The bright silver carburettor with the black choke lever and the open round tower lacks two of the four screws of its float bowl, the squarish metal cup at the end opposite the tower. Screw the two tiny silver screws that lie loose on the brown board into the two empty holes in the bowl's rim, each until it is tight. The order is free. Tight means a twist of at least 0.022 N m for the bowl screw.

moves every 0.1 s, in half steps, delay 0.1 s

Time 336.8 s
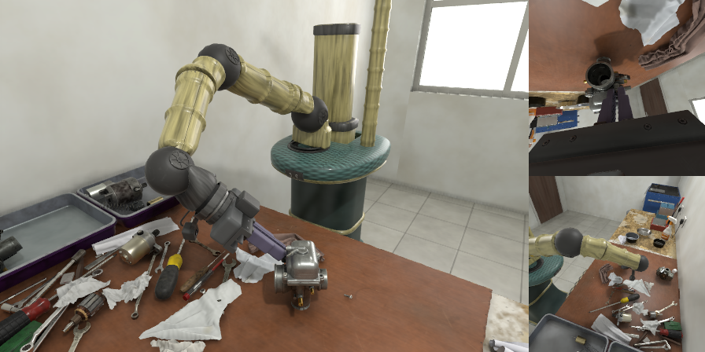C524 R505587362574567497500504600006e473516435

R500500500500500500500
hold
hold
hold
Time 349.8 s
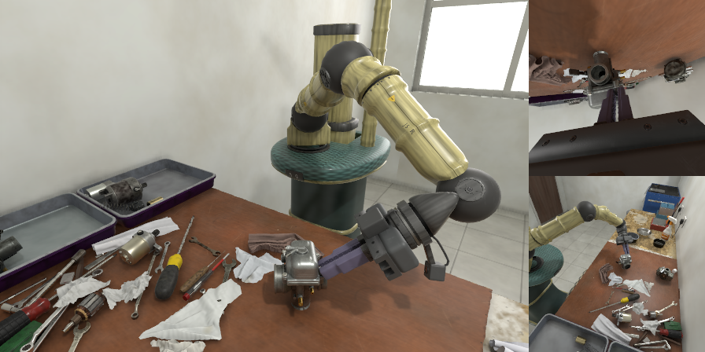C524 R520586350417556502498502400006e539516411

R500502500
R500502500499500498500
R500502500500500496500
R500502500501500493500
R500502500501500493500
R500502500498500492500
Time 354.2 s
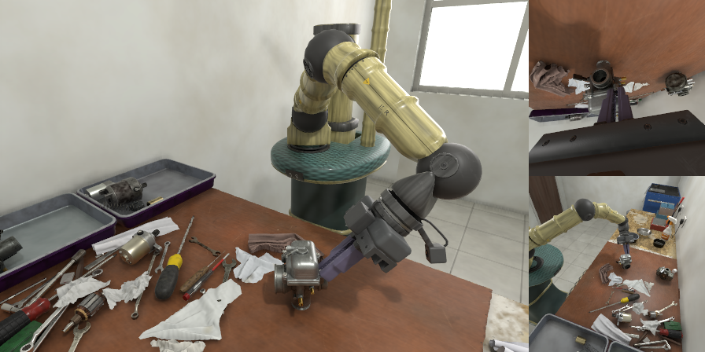C524 R520587349432574502499501400006e531511413

hold
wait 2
R498498501500500500508
hold
hold
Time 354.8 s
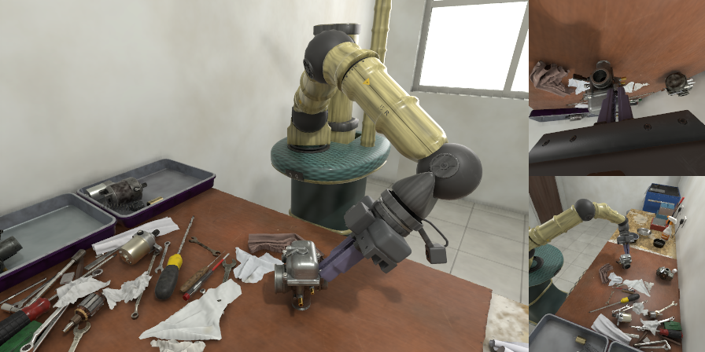C524 R520587349433574502498501400006e531511413

hold
R503498501
R509494500
R518488500
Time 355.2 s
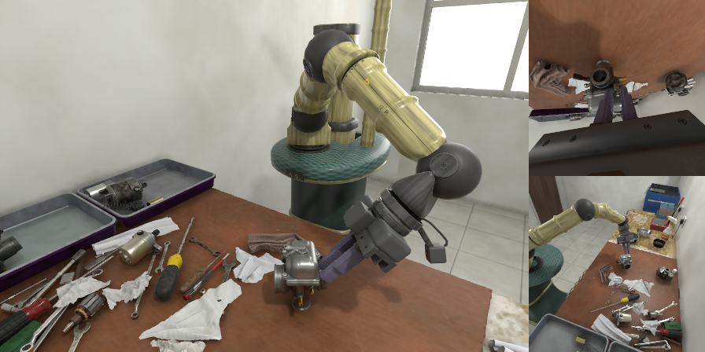C524 R520587349433574502498501400014e531511413

R529472499
R530464499
R521476501
hold
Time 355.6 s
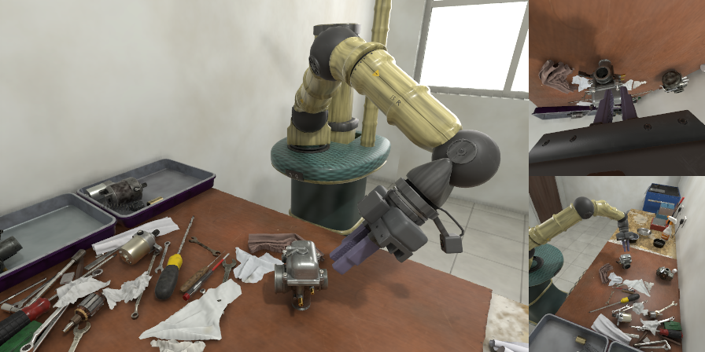C524 R525582349432574502499501400014e534509414

R500500500
hold
R502494504500500500504
R501476515
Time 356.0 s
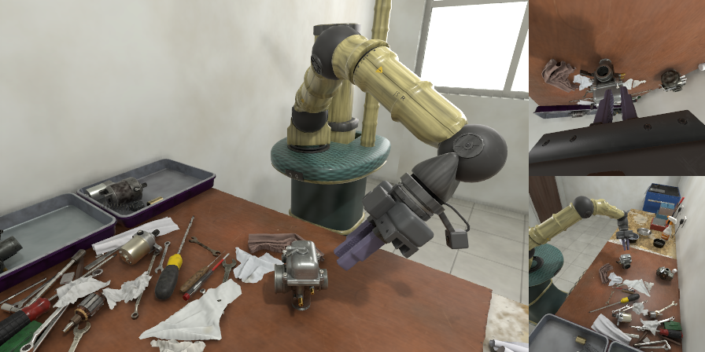C524 R526581349433574502498501400014e535509414

R499458530496504497500
R486452545487514486500
R472458553479528475500
R461472552475538466500
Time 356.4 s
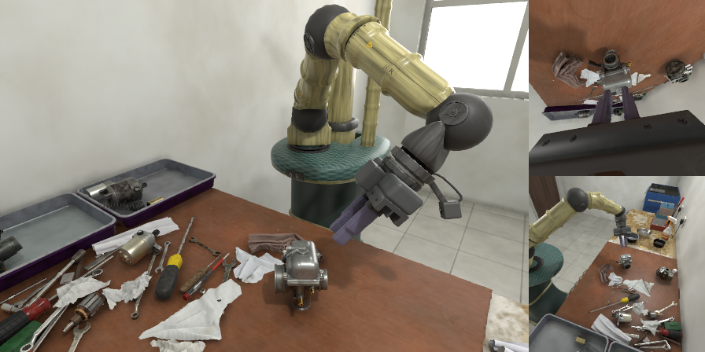C524 R524573357438578501491495401018e531500420

R457488545473544462500
R456498541475548461500
R455498540479548461500
R452498539482550462500
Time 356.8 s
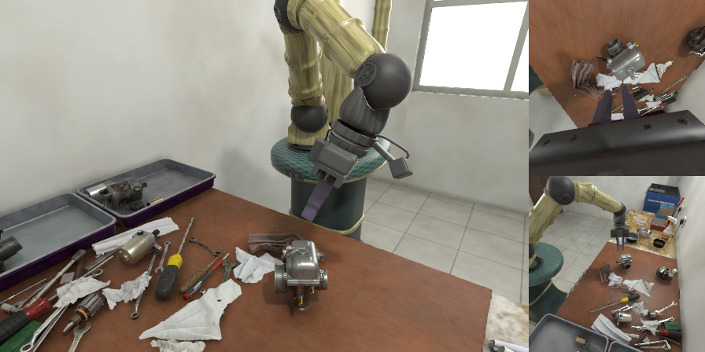C524 R515570367463593501455483412018e518487434

R448500539484552463500e436478555
R436502542488554466500
R423504544489554472500
R413506540489548483500
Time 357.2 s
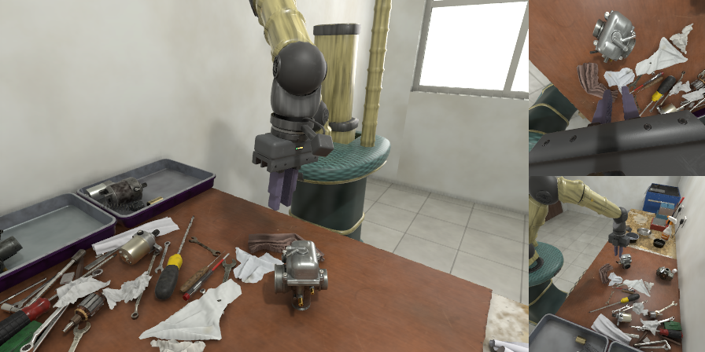C524 R504571374486599500424490435018e504482446

R406512535490542494500
R399516531490536503500
R399516529488532508500
R399516531487530511500
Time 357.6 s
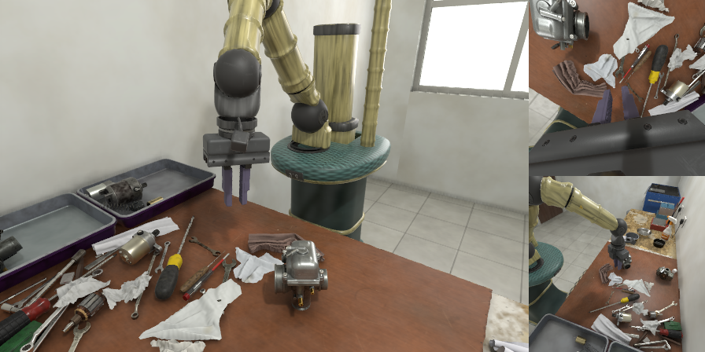C524 R484573382492600495407491465018e497479455

R397518530487530511500
R400524528486528509500
R412536525488526508500
R437552517492518506500
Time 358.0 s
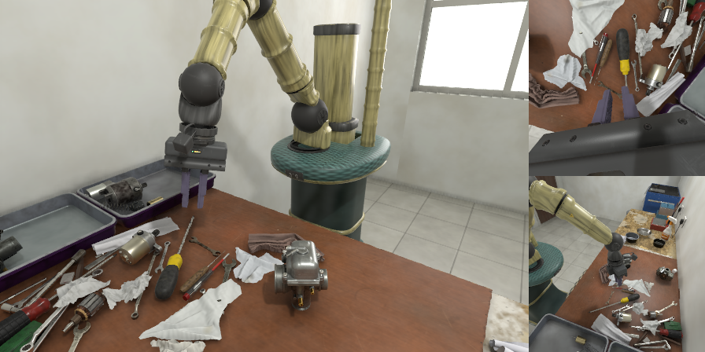C524 R459579389483598487402481491018e493479459

R468564507497508504500
R487558500498502501500
R497544499
R500522500
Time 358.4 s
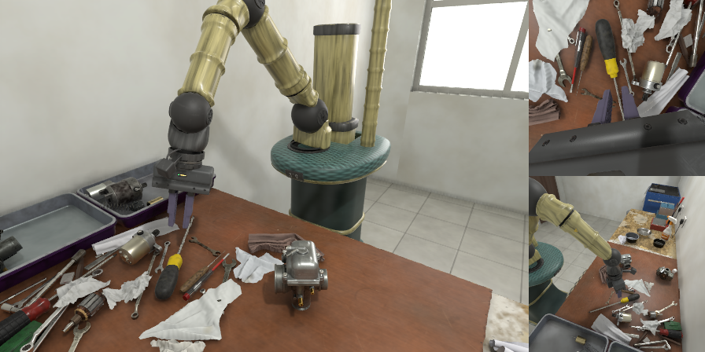C524 R452591391480597486402480497018e488484456

hold
R500498500
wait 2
R500502500
R498518501
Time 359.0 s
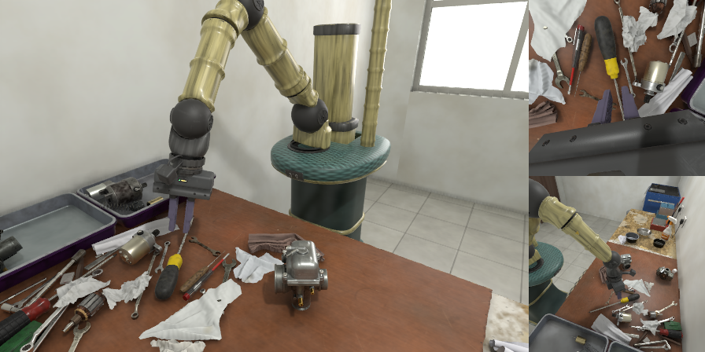C524 R452593391480597485402479497018e487485454

R496538500500502500500e486518485
R495544498e484522481
R496540500
R497532499
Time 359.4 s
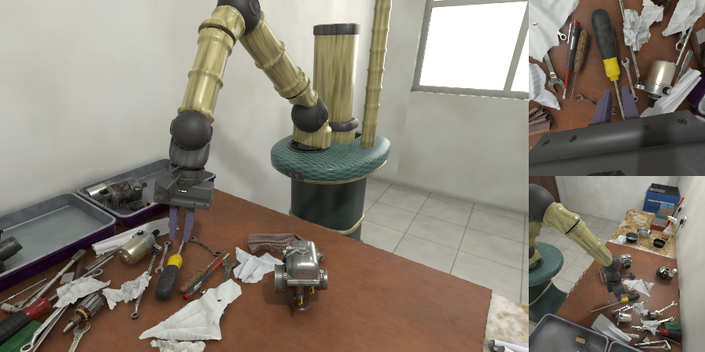C524 R451599391480597486402479498018e485488451

R497524499
R496518500
R497514499
R499512498
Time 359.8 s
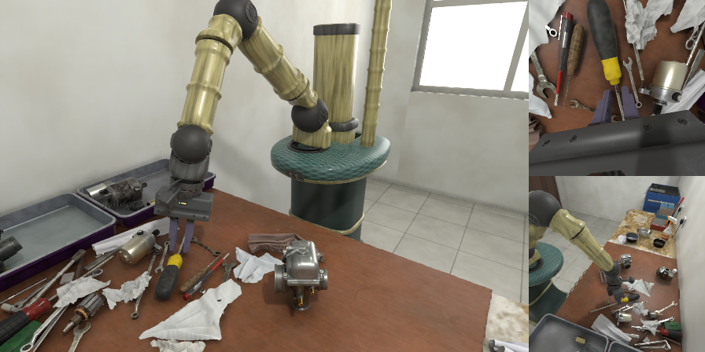C524 R450606390480597486402479498018e483491448

R499510498
hold
hold
R501498502500500500482
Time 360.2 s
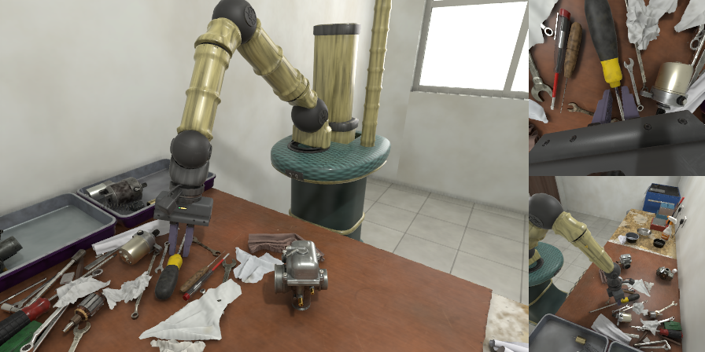C524 R450608390480597486402479498018e483493447

hold
hold
R500500500
hold
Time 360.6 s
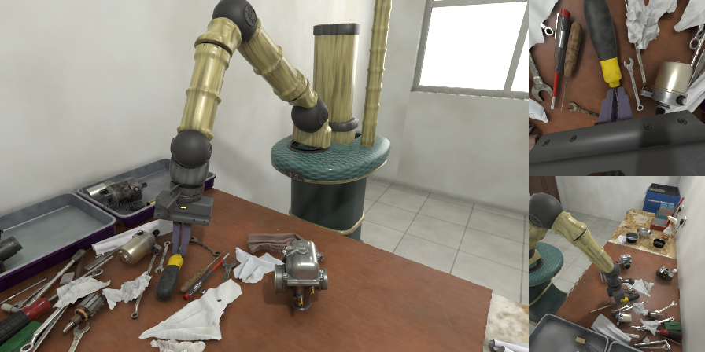C524 R450608390480597485402479498005e483492447

hold
R500476500
R504450503500498500500
R511428510500490500500
R524422522502478499500
R542446535505460497500
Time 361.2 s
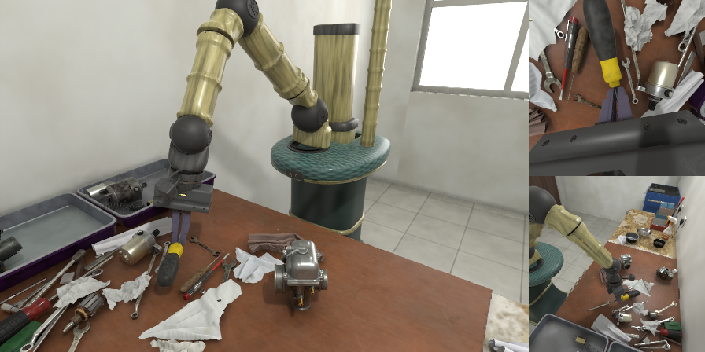C524 R451598391480597485402479495005e485487453

R556476546505444497500
R561496553503438496500
R564500554503436496500
R564502554501438497500
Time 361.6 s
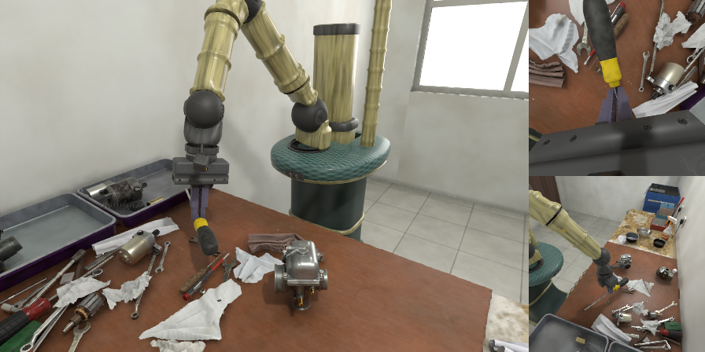C524 R462591401488598483411482458005e486480466

R563506552499438498500
R563506552497436499500
R561506553496438497500
R560516551495440498500
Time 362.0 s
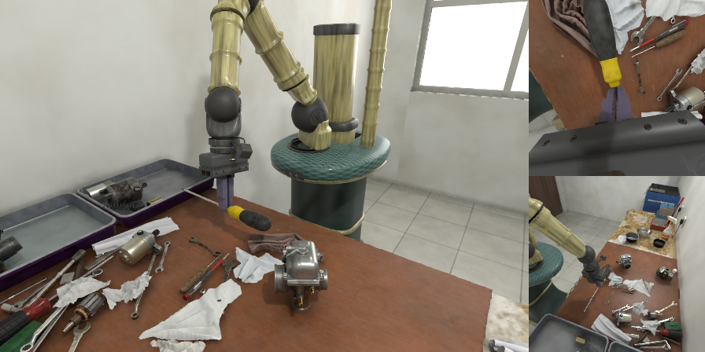C524 R476592412498598479441482421005e485477477

R553526545493446499500
R536538529496464500500
R516544515499484498500
R504540505
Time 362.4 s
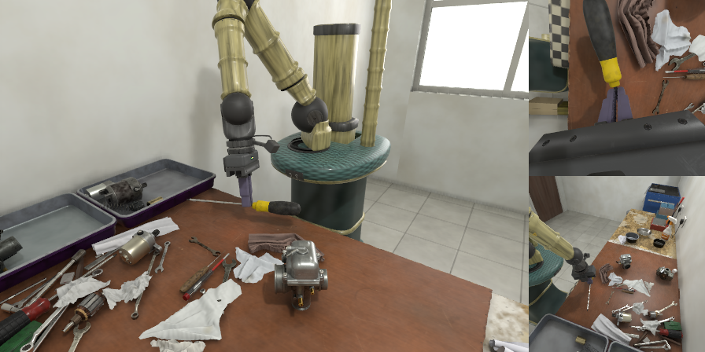C524 R487598422507597476475479406005e481477482

R500532500
R500524500
R500516500
R500508500
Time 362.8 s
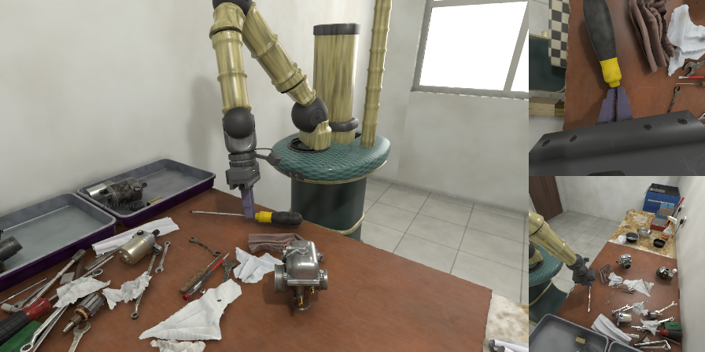C524 R488605422508597477477479405005e480480475

hold
hold
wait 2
R501502502
R501504502
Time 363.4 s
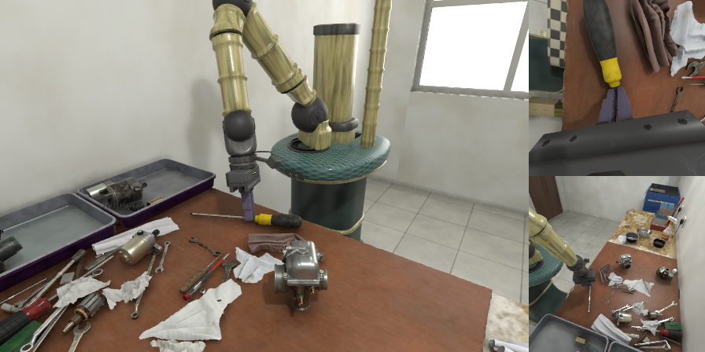C524 R488606422508597477476479405005e480481473

R500506500
R500506500
R500498500
hold
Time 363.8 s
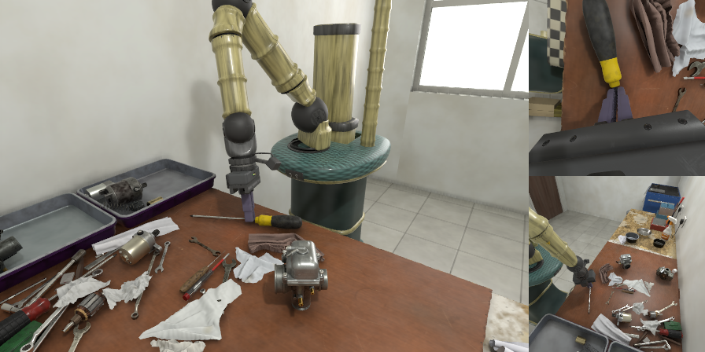C524 R488608422509597477476479405005e480481472

hold
hold
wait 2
R500500500500500500511
hold
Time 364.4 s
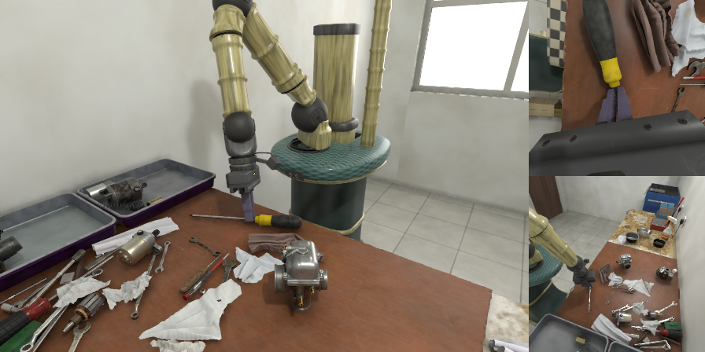C524 R488607422508597477476479405005e480481472

hold
hold
R501498502
R501484502
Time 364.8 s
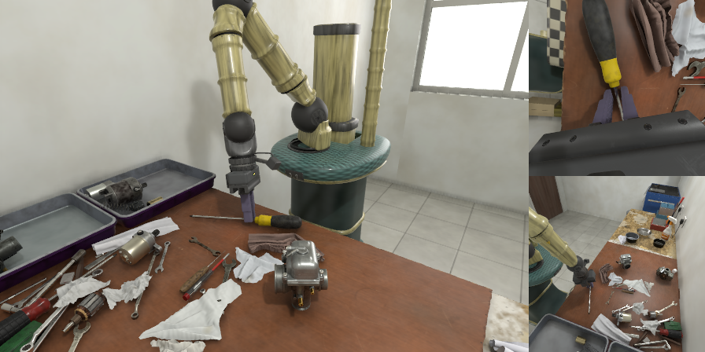C524 R487607422508597477476479405016e480481472

R498464505
R495432509e512474572
R494408512e536460585
R500430509e533470559
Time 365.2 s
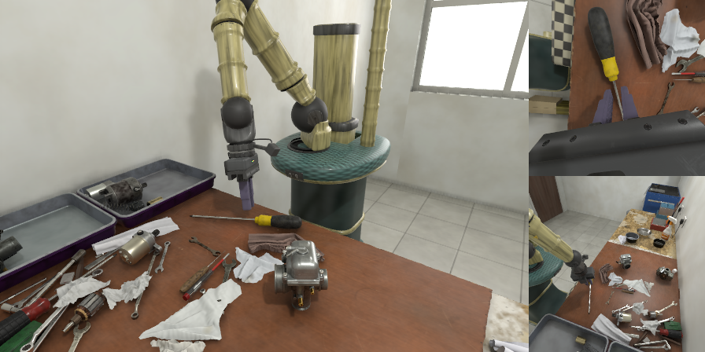C524 R487596423508597477476479405016e481478481

R502472504e513488523
hold
hold
R512500497506500513536
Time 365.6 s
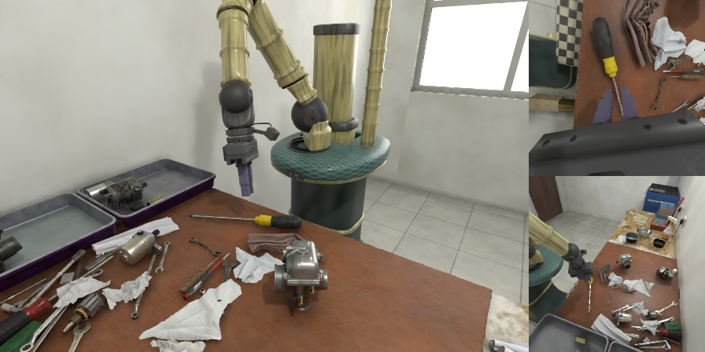C524 R487590424508597477476479405016e486474489

R521500492512502525500e574472442
R527498491513504531500e581476438
R524498495514504533500e571484444
R525498492517504534500e554494445
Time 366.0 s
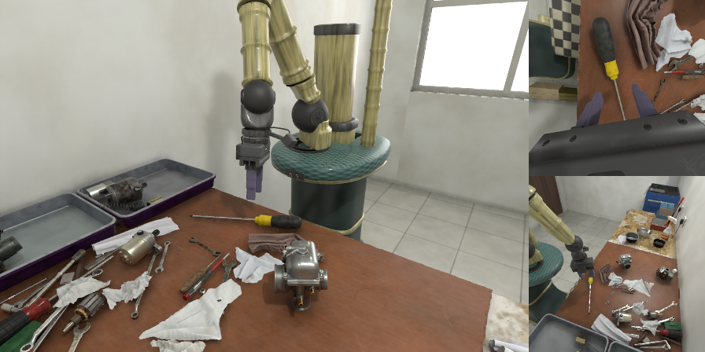C524 R491590423490598485478483404052e498469479

R526498490517504534500e532504447
R529496491516504539500e521514439
R532494489518506542500
R538494486518506547500
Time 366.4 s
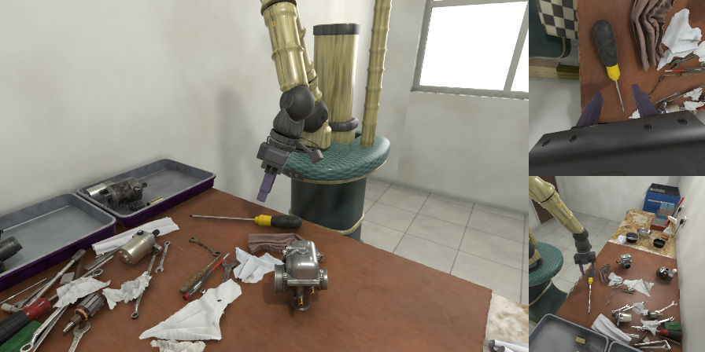C524 R497590421462593498480490403052e506470467

R540494487520506550500
R541494489523506551500
R541502489523506551500
R537512489520504546500
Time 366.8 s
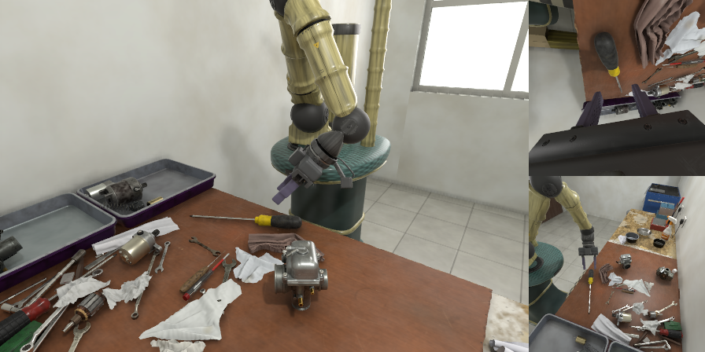C524 R505588418434575512478496402052e515479445

R522526494511502528500
R506532499
R499520503
hold
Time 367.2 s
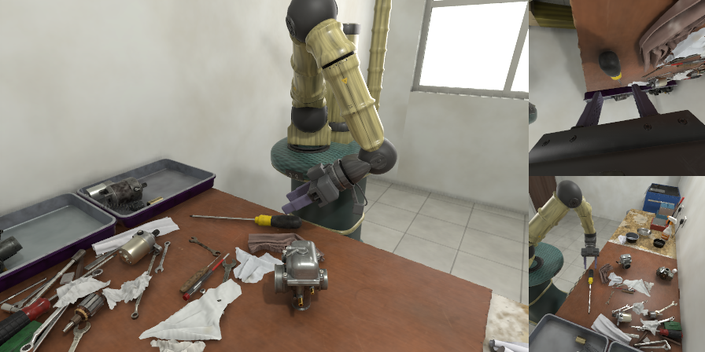C524 R510594417420557519477500403052e523492428

R500500500
hold
R498504501
R495522503
R490540503
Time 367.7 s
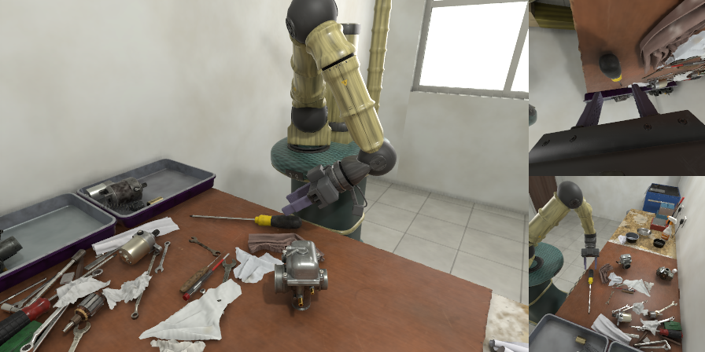C524 R510595417420557519477500403052e523493427

R489544501e489536472
R490538503
R492528502
R495522503
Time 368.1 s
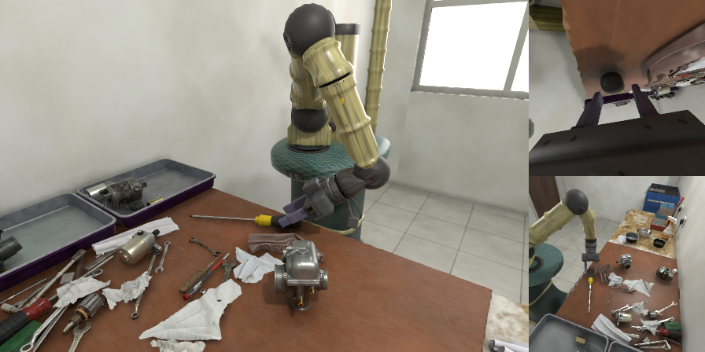C524 R507603417420557519477500403052e522500421

R496518502
R496512502
R497506499
hold
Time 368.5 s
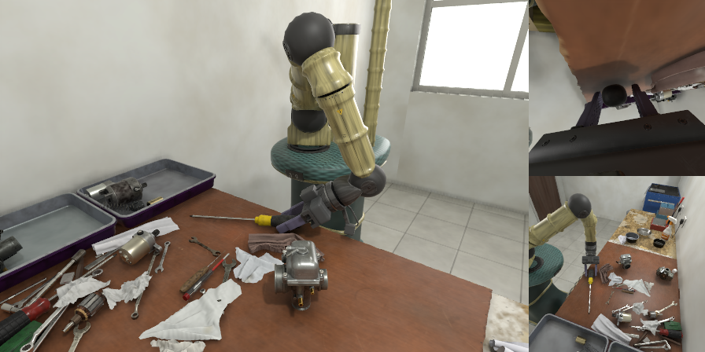C524 R506607417420557519477500403052e521503419

hold
R500500500500500500497
hold
R500500500500498500497
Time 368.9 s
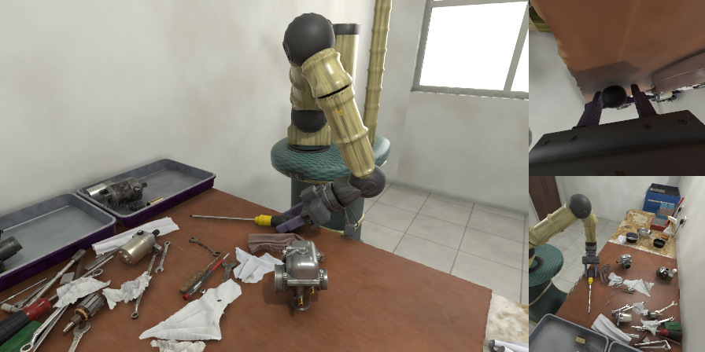C524 R506608417420557519477500403049e521503419

hold
R498500501499500498497
hold
R500500500500500500497
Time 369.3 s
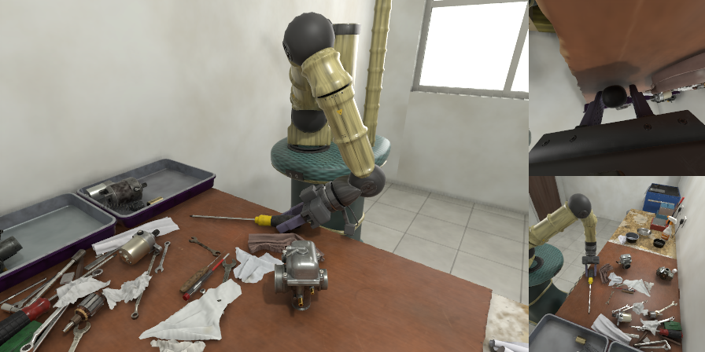C524 R506608418421558519477500403044e521503419

R500500500
R500500500500500500497
hold
R500500500500500500497
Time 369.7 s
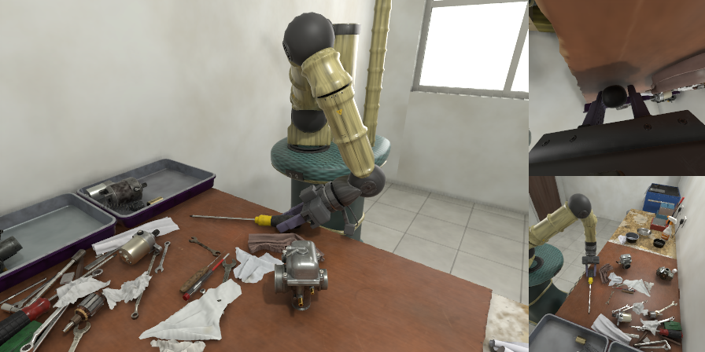C524 R506608418420558519477500403038e521503419

hold
R500500500500500500497
hold
R500500500500500500497
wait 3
R500498500
R500492500e497494499
R500482500e497482499
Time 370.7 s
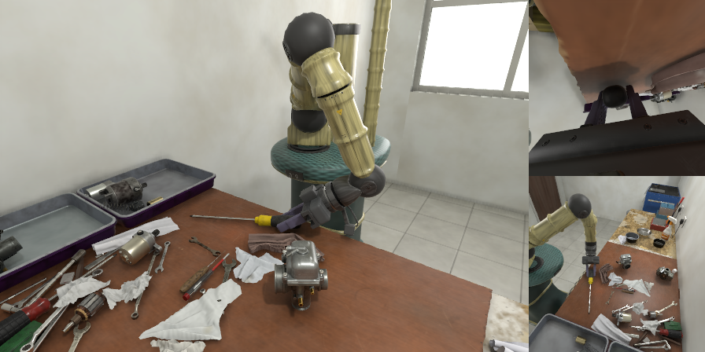C524 R506607417420558519477500403033e521503419

R500470500e499470498
R500458500e500460500
R500450500e500452504
R500450500e501452506
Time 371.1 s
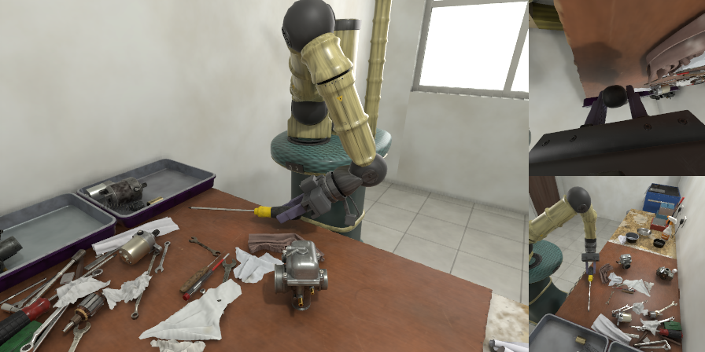C524 R506600417420558519477500403033e521497419

R500454500e502456504
R501458502e500460500
R501460502e502460499
R500460500e502460499
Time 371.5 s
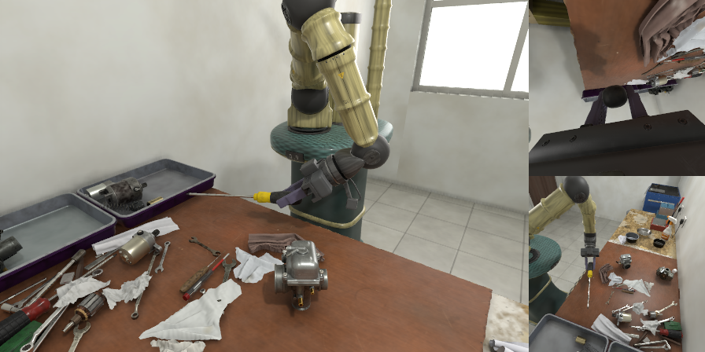C524 R506590417420558519477500403033e521487420

R500456500e500458500
R500456500e500458500
R501458502e500460500
R500462500e501462497
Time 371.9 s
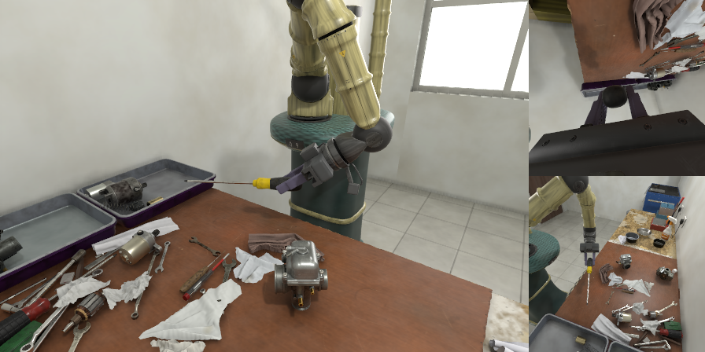C524 R506580417420558519477500403033e521477420

R500460500e501460497
R500456500e500456500
R501458502e500458500
R501458502e500460500
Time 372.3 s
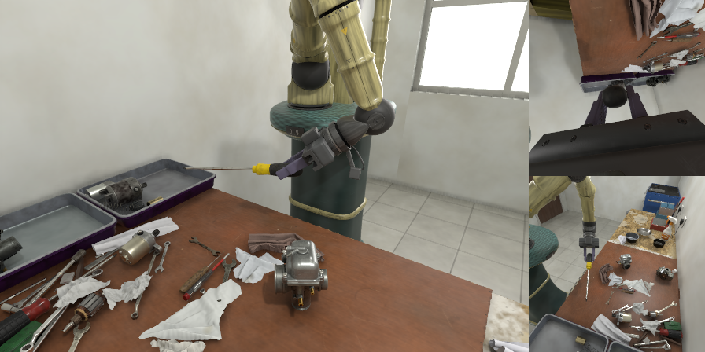C524 R506571417420558519477500403033e521468420

R500460500e500460500
R500466500e500466496
R500476500e500476491
hold
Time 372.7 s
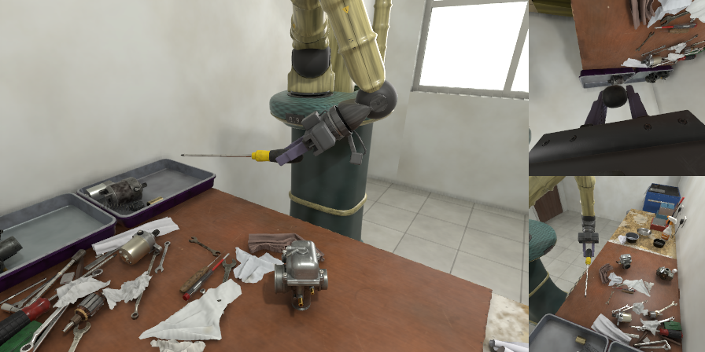C524 R506564418420558519477500403033e521460420

hold
R500498500
hold
hold
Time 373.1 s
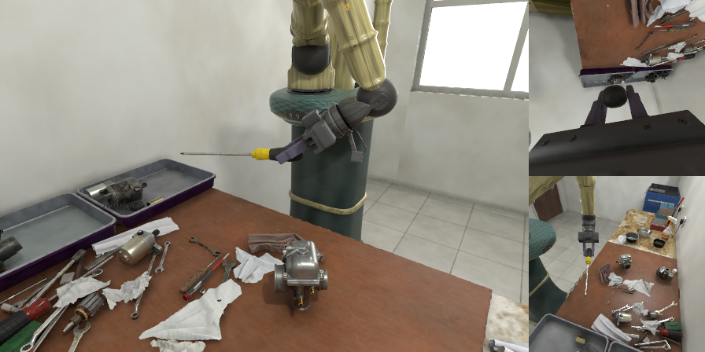C524 R506563417420558519477500403033e521459419

R504490498495500480500
R507484497489500459500
R507478497487500451500
R510478497488500452500
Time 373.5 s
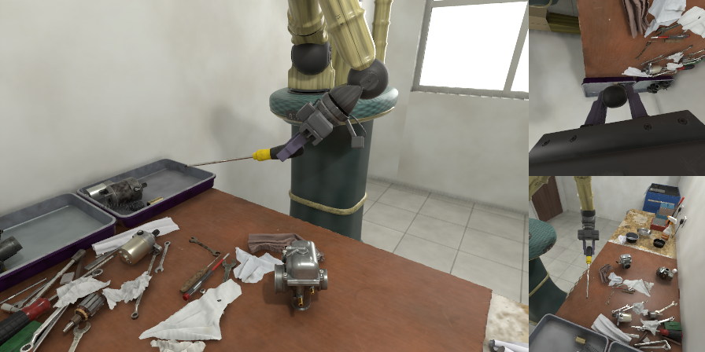C524 R507561417434573516477500403033e515451425

R513478494488500452500
R512480492489500450500
R513478494489500450500e438466583
R513476494487500451500e435476581
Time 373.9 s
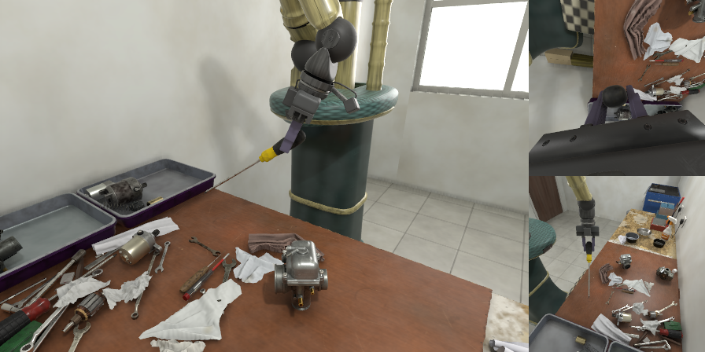C524 R509557416461591509477500403033e503439444

R513474494487500451500
R513474494490500452500
R511474495490500452500
R510474493489502450500
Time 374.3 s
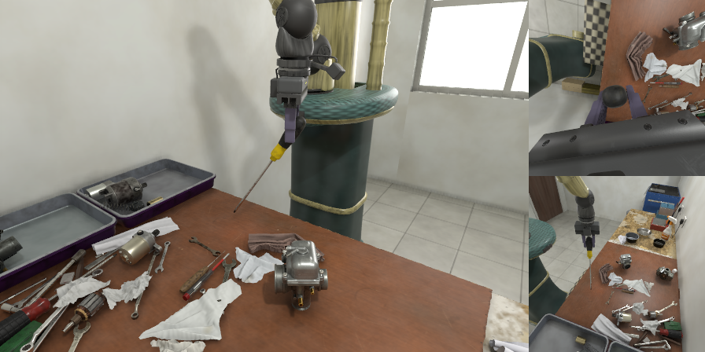C524 R513551414502600500477500403033e488436461

R511472495487502451500
R513472494487500451500
R513474494489500450500
R511478495491500453500
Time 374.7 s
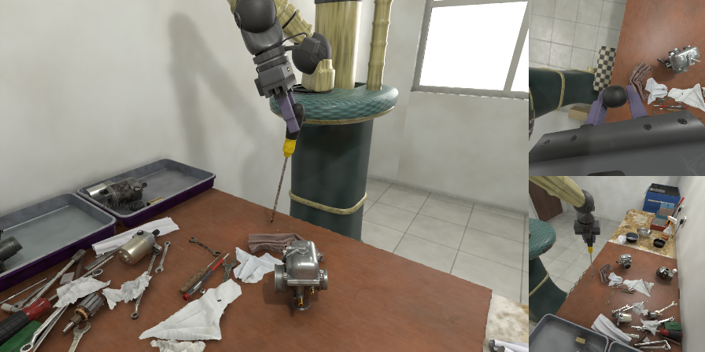C524 R515545413538592490477500403033e467446476

R507492497492500466500
R505508497494500478500
R504516498497500490500
R502516499
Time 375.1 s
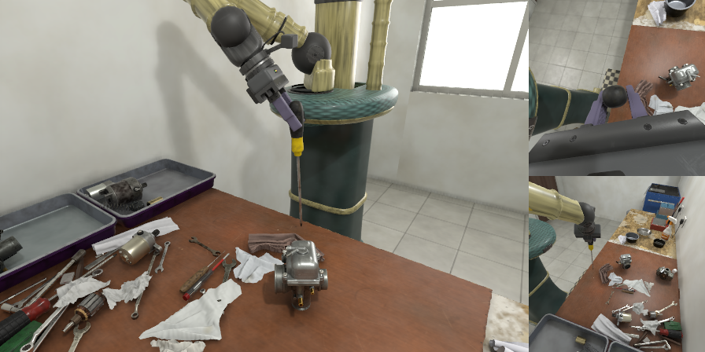C524 R517545412558580486476500403033e452463483

R501508502
R501502502500500500500
hold
hold
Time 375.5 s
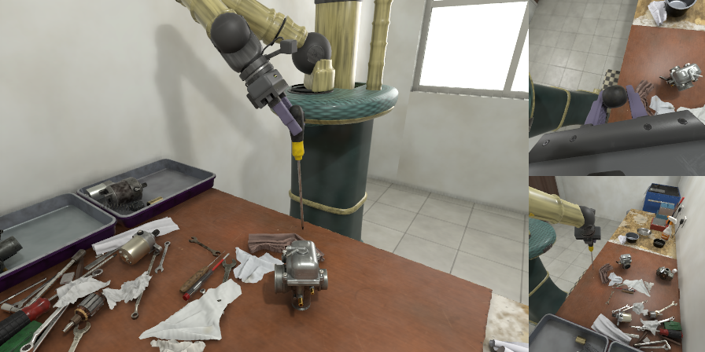C524 R517546412558580486476500403033e451464483

R500500500499500498500
R500498500499500494500
R501500502498500492500
R501506502
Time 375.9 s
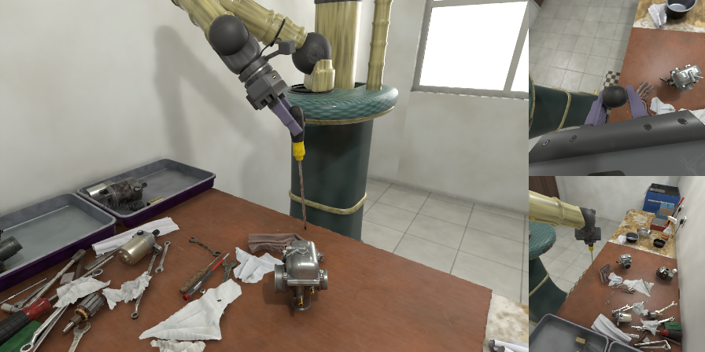C524 R517546412561578486477500403033e449466483

R498508501
R497504499
R500502500
R500502500
